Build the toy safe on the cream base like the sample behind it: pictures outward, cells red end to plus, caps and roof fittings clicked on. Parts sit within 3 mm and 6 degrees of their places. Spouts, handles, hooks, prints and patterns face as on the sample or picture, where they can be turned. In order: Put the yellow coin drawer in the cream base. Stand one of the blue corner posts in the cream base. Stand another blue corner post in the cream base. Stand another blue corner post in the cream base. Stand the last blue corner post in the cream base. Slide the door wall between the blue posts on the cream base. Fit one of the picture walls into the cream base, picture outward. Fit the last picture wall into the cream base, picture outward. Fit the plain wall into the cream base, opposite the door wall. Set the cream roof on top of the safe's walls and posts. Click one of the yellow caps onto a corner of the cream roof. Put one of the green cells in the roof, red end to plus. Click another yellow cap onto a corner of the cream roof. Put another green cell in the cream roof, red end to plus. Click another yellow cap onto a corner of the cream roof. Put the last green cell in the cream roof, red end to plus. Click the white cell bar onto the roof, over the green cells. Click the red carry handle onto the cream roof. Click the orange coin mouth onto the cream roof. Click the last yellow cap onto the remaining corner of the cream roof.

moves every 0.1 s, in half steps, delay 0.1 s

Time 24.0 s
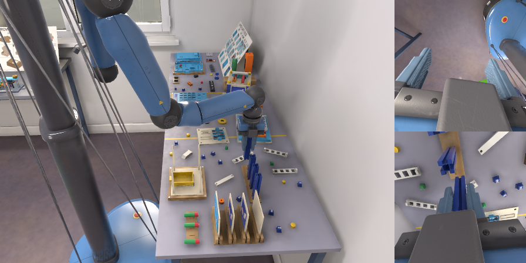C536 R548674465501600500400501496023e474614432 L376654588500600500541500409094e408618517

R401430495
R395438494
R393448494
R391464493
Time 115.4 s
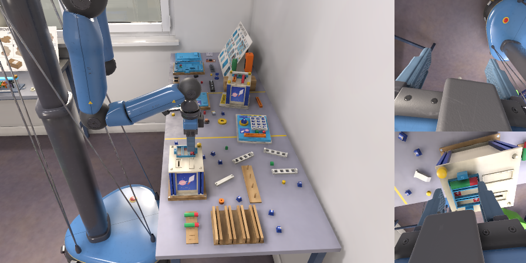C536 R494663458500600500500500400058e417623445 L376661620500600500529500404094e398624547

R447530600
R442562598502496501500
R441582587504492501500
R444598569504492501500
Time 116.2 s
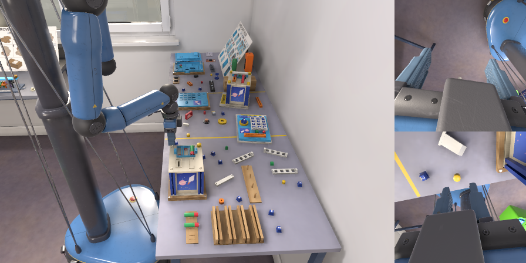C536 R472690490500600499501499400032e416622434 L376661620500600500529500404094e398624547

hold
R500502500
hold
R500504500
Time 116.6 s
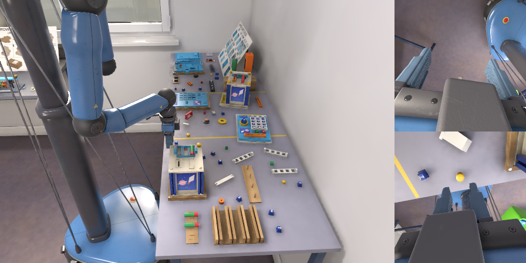C536 R470693491500600500501500400032e416622434 L376661621500600500529500404094e398624547

R500520500
R500538500
R500550500
R500554500
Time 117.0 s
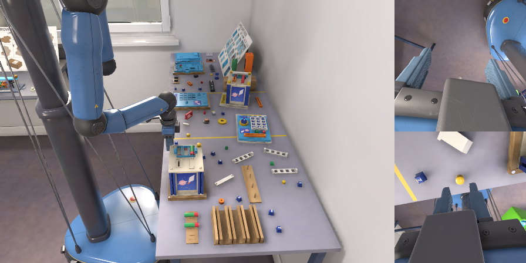C536 R470699491500600500501500400032e417622435 L376661621500600500529500404094e398624547

R500540500
R500524500501498498468
R500512500
R500506500500500500500
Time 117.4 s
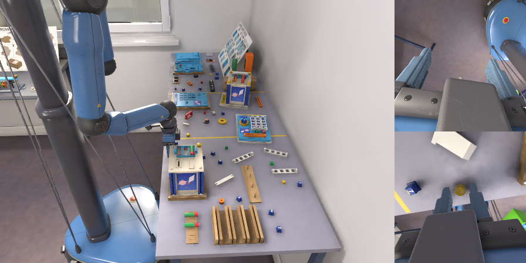C536 R470707491500600500502500400032e418623436 L376661621500600500529500404094e398624547

hold
hold
hold
hold
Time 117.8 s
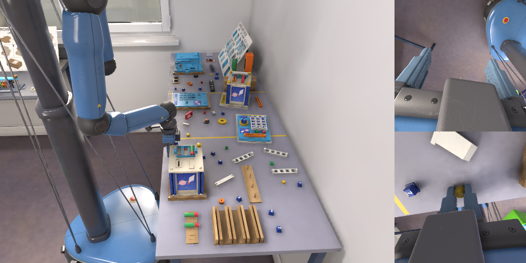C536 R471707491500600500502500400016e418623436 L376661621500600500529500404094e398624547

hold
R500474496
R501444492
R502416477
R504394461
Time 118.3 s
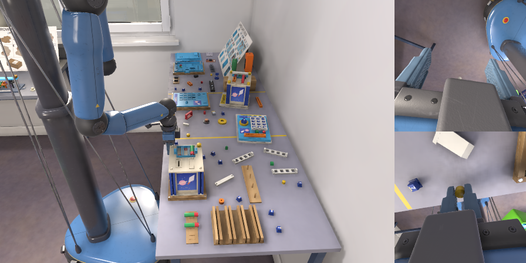C536 R471701490500600501502501400016e416622434 L376661621500600500529500404094e398624547

R506386445
R508388433
R513398421497498501500
R515414416497496501500
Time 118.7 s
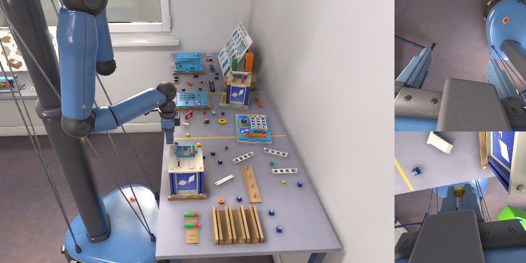C536 R473674477500600501502501400016e405620433 L376661620500600500529500404094e398624547

R513446426
R511472444
R506490468
hold
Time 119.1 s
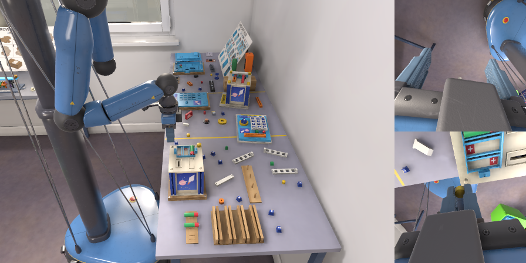C536 R475664463500600501504501400016e401619438 L376661621500600500529500404094e398624547

hold
hold
R502514501
R503526499
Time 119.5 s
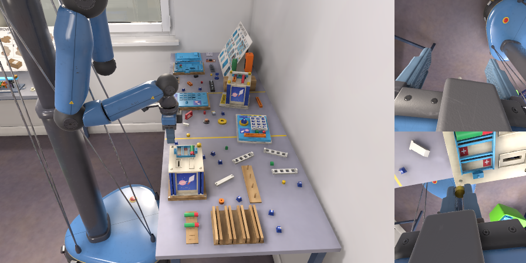C536 R475664462500600500504500400016e400619438 L376661621500600500529500404094e398624547

R503526499
R500522500
R498520499
R500518500
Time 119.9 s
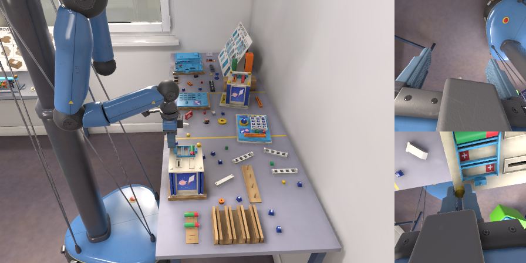C536 R476670462500600500504500400016e400619438 L376661621500600500529500404094e398624547

R500520500
R500522500
R500524500500500500500
hold
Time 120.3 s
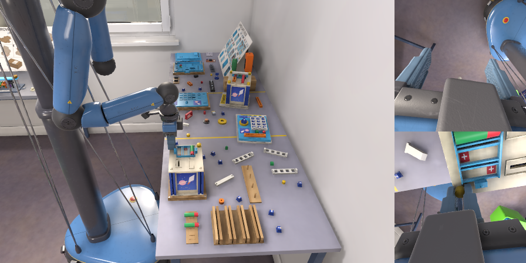C536 R476671462501600500504500400016e400619438 L375661621500600500529500404094e398624547

hold
R500514500
R500506500501500503510
R500502500501500503508
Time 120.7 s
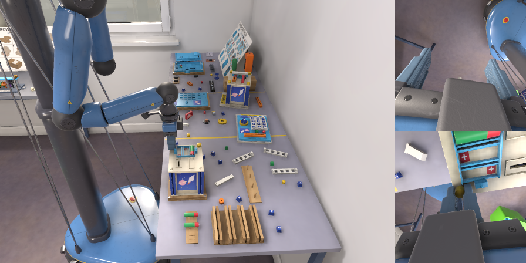C536 R476671462501600500504500400016e399619438 L376661620500600500529500404094e398624547

hold
R500502500500500500500
hold
hold
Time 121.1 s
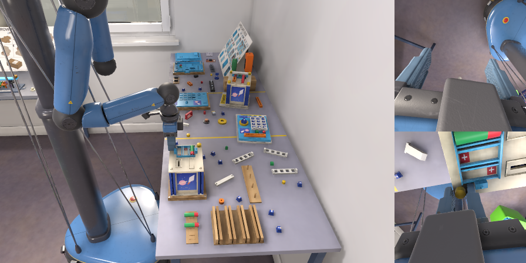C536 R476672462500600500504500400024e400619438 L376661621500600500529500404094e398624547

hold
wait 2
R500478500
R504456495500504500538
R517448472500522500500
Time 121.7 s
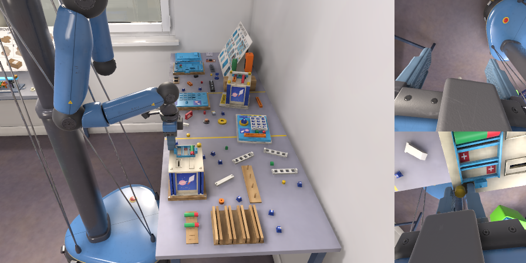C536 R476670462500600500504500400024e400619438 L376661621500600500529500404094e398624547

R533452448500544500500
R547468422500562500500
R555486399499574502500
R552504387497574501500
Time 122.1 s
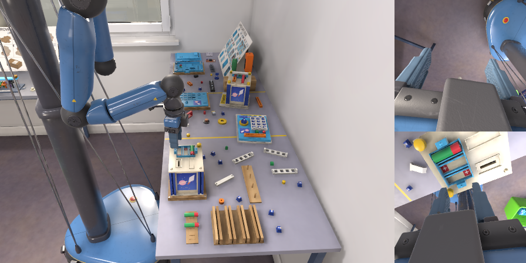C536 R482660451501600501474501403048e405621446 L376661621500600500529500404094e398624547

R542520383497570501500
R530540387498566499500
R520556392498564499500
R513572398498564499500
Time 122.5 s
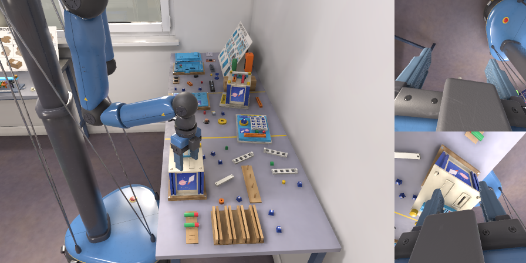C536 R492664427500600501428501431062e418623451 L376661621500600500529500404094e398624547

R509584409498564499500
R507590419497562501500
R508586428497558501500
R508570445498544499500
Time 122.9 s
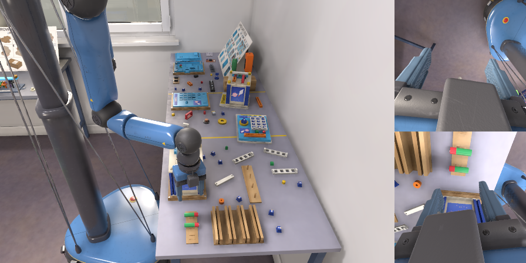C536 R494684404499600501403500477062e429624447 L376661621500600500529500404094e398624547

R505548464498528499500
R500524483498514499500
hold
R499500502
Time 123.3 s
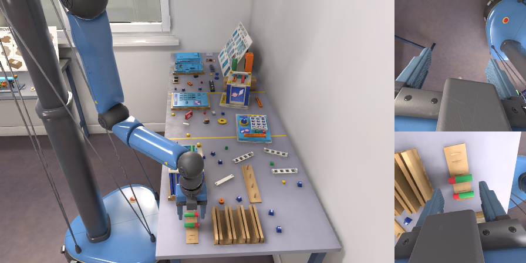C536 R495692397500600500400500496062e431624445 L376661620500600500529500404094e398624547

hold
R500506500
R500530500
R502552501
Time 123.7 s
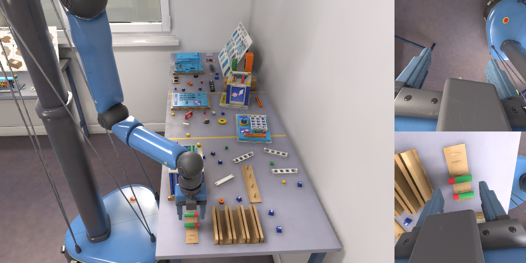C536 R495693398500600500400500496062e431624445 L376661621500600500529500404094e398624547

R502550501
R500534500500500500474
R500518500
R500506500
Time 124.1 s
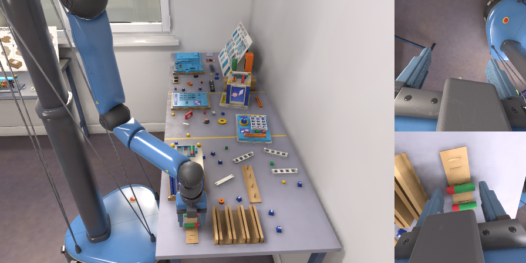C536 R495703398500600500400500496062e433624444 L376661620500600500529500404094e398624547

hold
hold
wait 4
R497500501
hold
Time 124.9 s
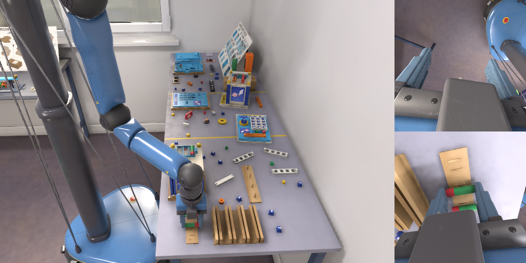C536 R495704398500600500400500496048e433624444 L376661620500600500529500404094e398624547

hold
hold
R499476502
R500450506500494500500
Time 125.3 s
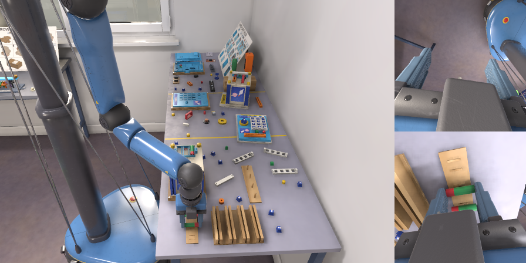C536 R495703398500600500400500496048e433624444 L376661620500600500529500404094e398624547

R498422523500470500500
R495402541500446500500
R493392557500430500500
R491394569502422501500
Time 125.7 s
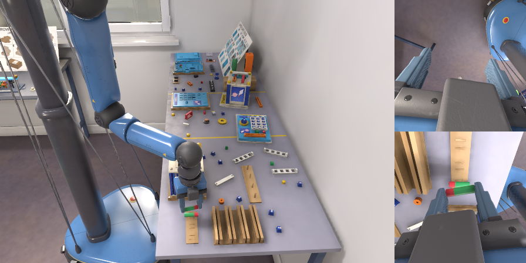C536 R494684404500600499405500468048e428624448 L376661620500600500529500404094e398624547

R490404582501420503500
R490416593501420503500
R489438607502422501500
R488460617502424501500
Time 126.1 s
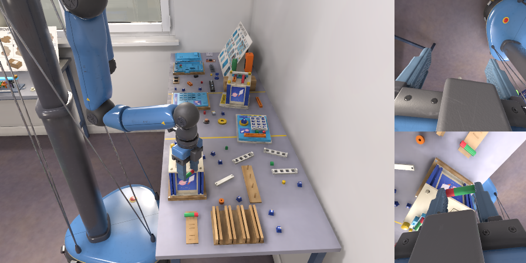C536 R492664423500600499441499420048e420624451 L376661621500600500529500404094e398624547

R488482622502424501500
R490498616502426501500
R493508591502442501500
R496512561502462501500
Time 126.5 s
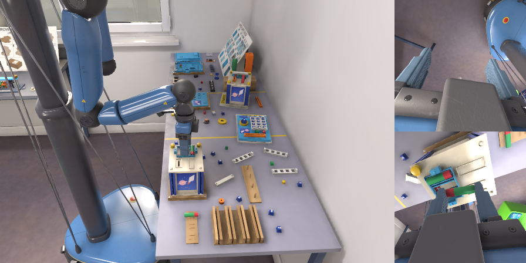C536 R489661448500600499492499400048e413623447 L376661621500600500529500404094e398624547

R498510529502482501500
R499506508
hold
hold
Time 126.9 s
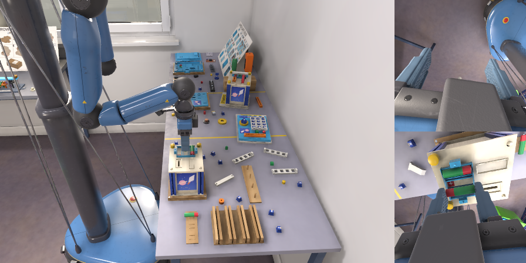C536 R489663454499600500504500400048e412622445 L376661620500600500529500404094e398624547

R499510502
R501522503500498500500
R502522501
R500518500
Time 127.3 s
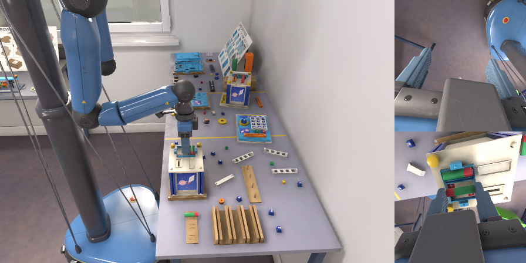C536 R489666454499600500504500400048e412622445 L376661621500600500529500404094e398624547

R500516500501500498500
R500516500
R498520499
R498524499
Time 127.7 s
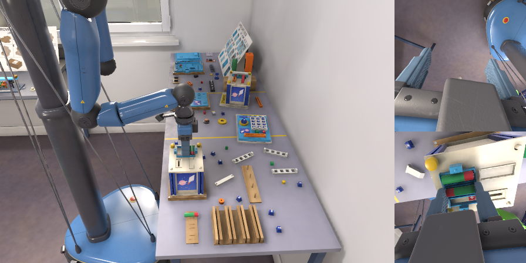C536 R489669454501600500504500400048e410622445 L376661621500600500529500404094e398624547

R498522499
hold
hold
R498512499
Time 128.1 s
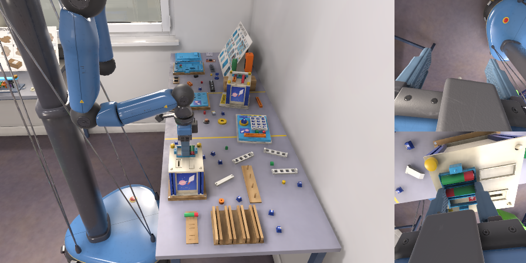C536 R489669454501600500504500400048e410622445 L375661621500600500529500404094e398624547

R498504499499500502510
R500502500
R500500500
hold
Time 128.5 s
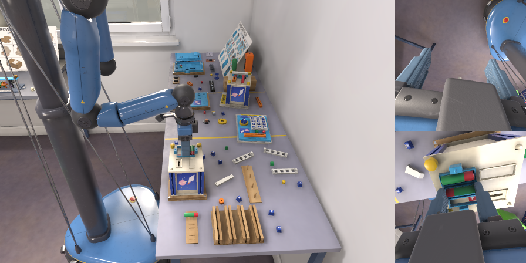C536 R489669454500600500504500400054e410622445 L376661620500600500529500404094e398624547

hold
hold
hold
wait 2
R500484500500500500474
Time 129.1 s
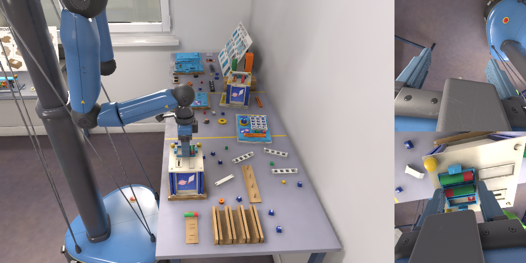C536 R489669454500600500504500400058e410622445 L376661621500600500529500404094e398624547

R499468504500502500500
R500462522500510500500
R502466546500516500500
R502488578502512501500
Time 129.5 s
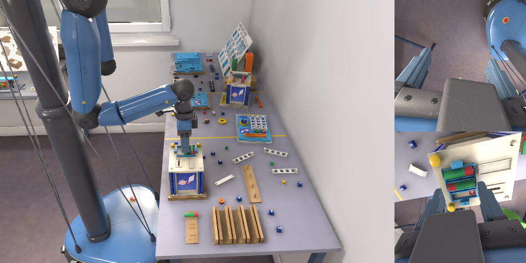C536 R489663456500600500501500400058e412622445 L376661620500600500529500404094e398624547

R501514603502506501500
R502534614
R503548617502496501500
R502556614502492501500
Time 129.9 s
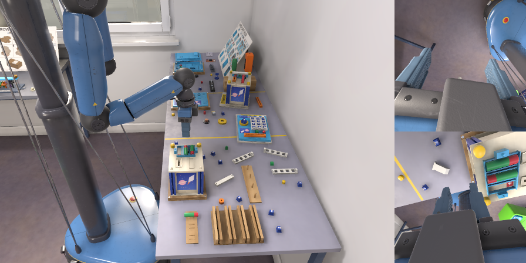C536 R490666480500600499495499400032e422624443 L376661620500600500529500404094e398624547

R500560611502492501500
R501562610502494501500
R502564608502496501500
R501564603
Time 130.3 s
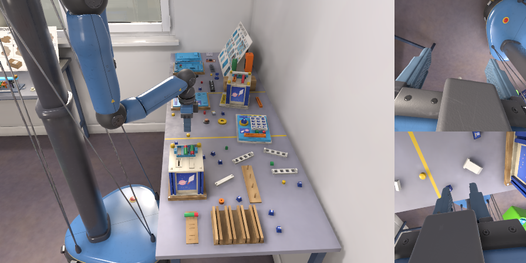C536 R490678502500600499500499400032e431624449 L376661620500600500529500404094e398624547

R502562597
R501548575503498499500
R500530551
R501516526
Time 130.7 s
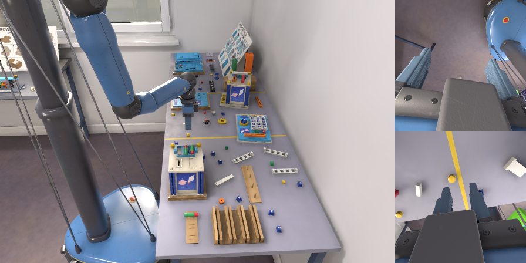C536 R490691522500600499501499400032e440622461 L376661621500600500529500404094e398624547

hold
hold
hold
hold
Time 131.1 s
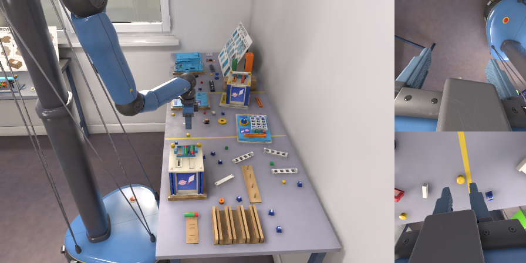C536 R490693525500600500501500400032e441622463 L376661620500600500529500404094e398624547

hold
R500520500
R500540500
R500552500
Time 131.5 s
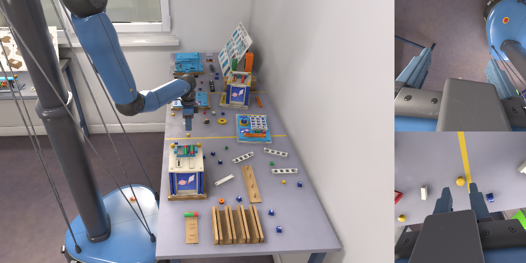C536 R490696525500600500502500400032e441622463 L376661621500600500529500404094e398624547

R500554500
R500540500
R500524500500500500468
R500512500
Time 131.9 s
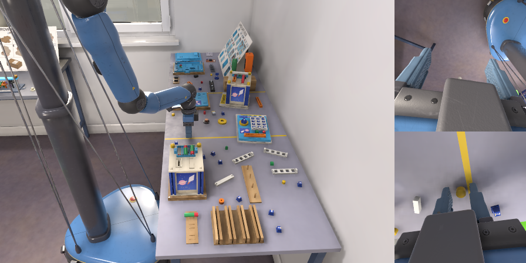C536 R490706525500600500502500400032e443621466 L376661621500600500529500404094e398624547

R500504500
hold
R500500500
hold
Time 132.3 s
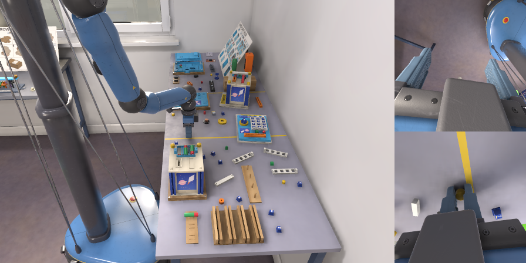C536 R490707525500600500502500400016e444621466 L376661620500600500529500404094e398624547

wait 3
R501476496
R503450486
R505430459500498500500
R509418431
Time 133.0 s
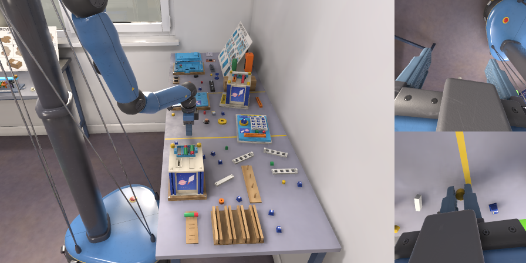C536 R491702524500600500501500400016e442622464 L376661621500600500529500404094e398624547

R511418408
R514424394
R516430391
R517434389497498501500
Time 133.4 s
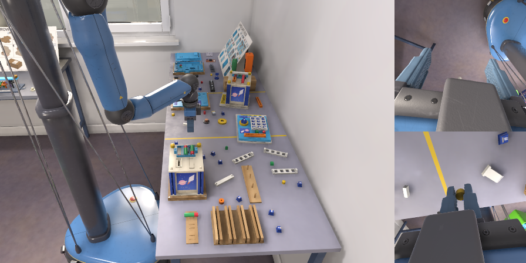C536 R493684506500600501502501400016e434624452 L376661620500600500529500404094e398624547

R515438386
R515440386
R517448382
R517456376
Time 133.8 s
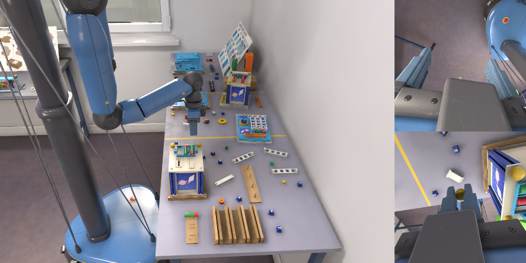C536 R497668478500600501503501400016e425624446 L376661621500600500529500404094e398624547

R518470374
R516484373
R516494373
R516502380
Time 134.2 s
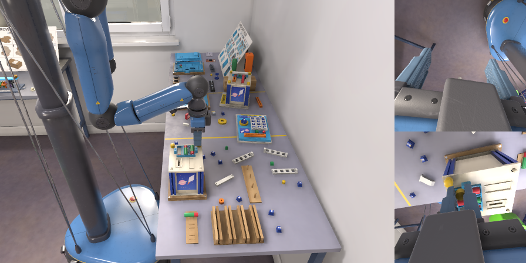C536 R501663454500600501503501400016e424624447 L376661620500600500529500404094e398624547

R512506406
R510504435
R504502467
hold
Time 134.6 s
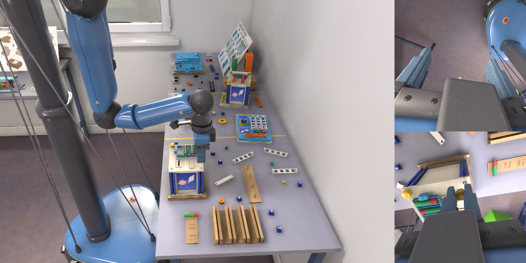C536 R504663433500600500503500400016e427624447 L376661620500600500529500404094e398624547

R501500498
hold
R500502500
R499514502
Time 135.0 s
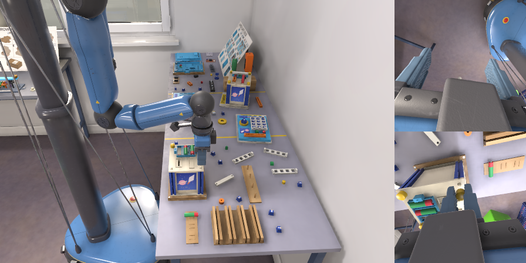C536 R504663432500600500503500400016e428624447 L376661621500600500529500404094e398624547

R501526503
R502528501
R500522500
R497520501
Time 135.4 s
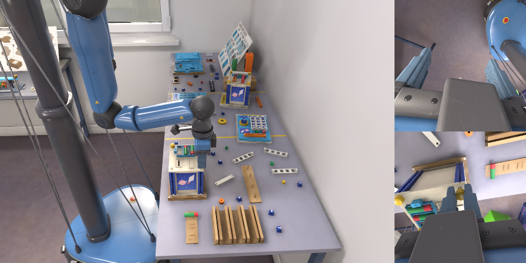C536 R504668433500600500503500400016e427624448 L376661620500600500529500404094e398624547

R500520500
R500520500
R500526500
R500528500
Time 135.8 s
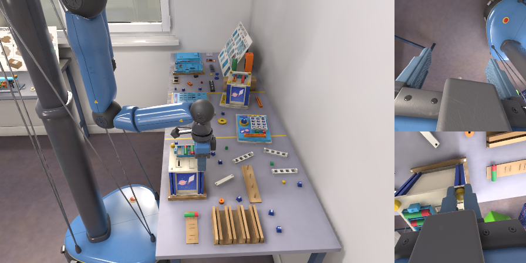C536 R504671433500600500503500400016e426624448 L375661621500600500529500404094e398624547

hold
hold
R500514500
R498504499502500501510
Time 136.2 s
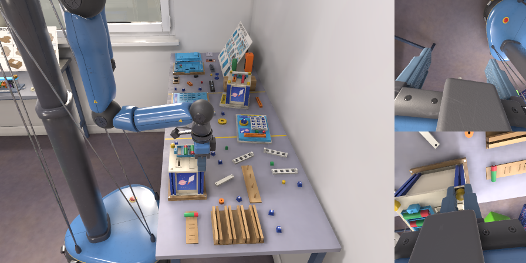C536 R504671433500600499503499400016e426624448 L375661621500600500529500404094e398624547

R500502500502500501508
R500500500
hold
hold
